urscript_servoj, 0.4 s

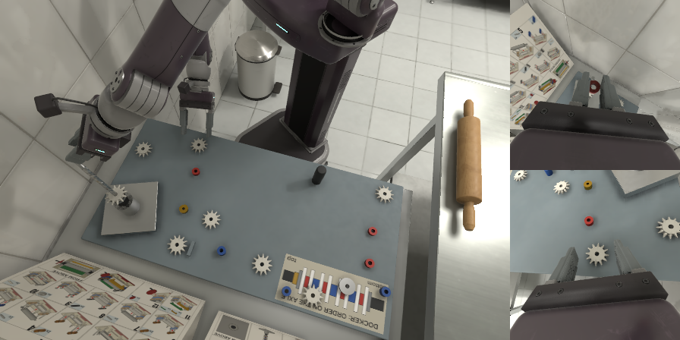R joints -22 39 79 57 155 44 2, 434 35 75, 52 53 -67, 72 -69 0, 67. L joints 2 37 26 64 69 26 89, 693 120 361, 64 -39 -66, -52 -85 0, 23. Torso joints 813. Base. Camera 593 533 849, -26 -33 -91, -80 61 1
servoj([-0.3859, 0.6845, 1.3855, 0.9966, 2.6978, 0.7690, 0.0387]) # right
rq_move(73) # right
servoj([0.0362, 0.6406, 0.4532, 1.1212, 1.2085, 0.4590, 1.5567]) # left
rq_move(193) # left
set_torso([0.813])
set_base([0.000, 0.000, 0.0000])

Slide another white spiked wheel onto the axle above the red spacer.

servoj([-0.4143, 0.8537, 1.3218, 0.8707, 2.7276, 0.7476, 0.0476]) # right
servoj([0.0113, 0.7462, 0.3735, 1.0572, 1.1363, 0.4545, 1.6530]) # left
rq_move(203) # left
set_base([0.000, 0.000, -0.0003])
